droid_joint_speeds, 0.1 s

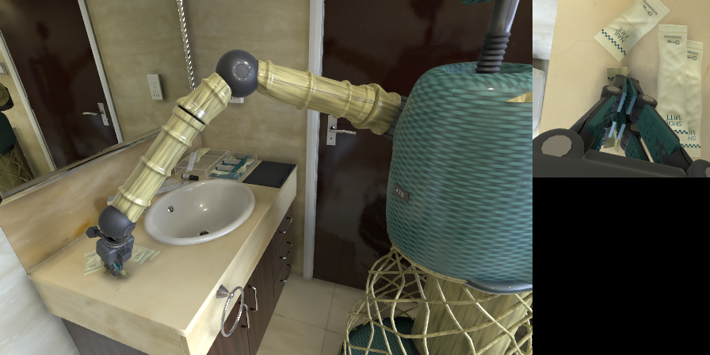R joints 112 1 15 70 -63 -38 -85, 991 -179 27, 36 -31 -88, -67 -75 -1, 2. Torso joints 635. Base. Camera 633 553 634, -15 -88 -45, -98 18 -4

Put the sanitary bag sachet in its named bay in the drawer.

[0.04, 0.00, 0.01, 0.02, 0.01, -0.02, -0.01, 1.00, 0.000, 0.000, 0.000, 0.00]
